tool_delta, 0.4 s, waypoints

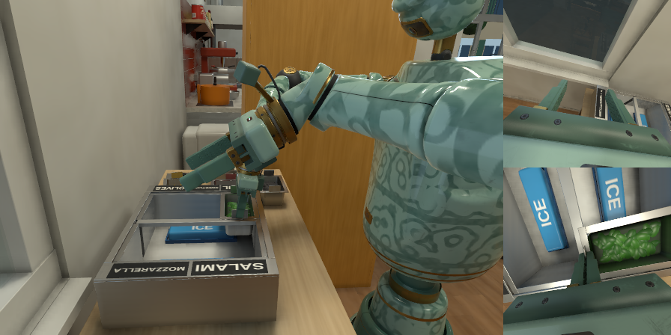R -23 401 746, -16 99 -1, -8 0 100, 2. L -81 157 418, -86 50 -8, -10 -1 100, 72. Base. Camera 541, 1 34 94, 100 -2 0

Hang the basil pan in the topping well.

R498500502501500500512 L500500499 B500500500
